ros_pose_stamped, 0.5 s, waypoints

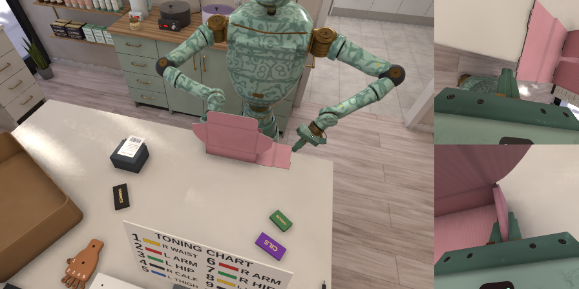R 493 -159 26, 56 0 -83, 2 -100 1, 9. L 390 231 -6, 32 -47 -82, 2 -86 51, 0. Base. Camera 1247 109 938, -63 -19 -76, -28 96 -1
right_pose: {position: {x: 0.4926, y: -0.1585, z: 0.0255}, orientation: {x: 0.956, y: 0.010, z: 0.294, w: 0.002}}
right_gripper: {position: 0.0089}
left_pose: {position: {x: 0.3904, y: 0.2310, z: -0.0057}, orientation: {x: 0.952, y: 0.052, z: 0.157, w: 0.258}}
left_gripper: {position: 0.0000}
base: {forward: 0.0000, left: 0.0000, turn_left: 0.000}

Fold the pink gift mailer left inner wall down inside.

right_pose: {position: {x: 0.4937, y: -0.1602, z: 0.0167}, orientation: {x: 0.952, y: 0.012, z: 0.305, w: 0.008}}
right_gripper: {position: 0.0046}
left_pose: {position: {x: 0.4000, y: 0.2105, z: 0.0180}, orientation: {x: 0.953, y: 0.050, z: 0.157, w: 0.255}}
left_gripper: {position: 0.0002}
base: {forward: 0.0001, left: 0.0000, turn_left: 0.000}
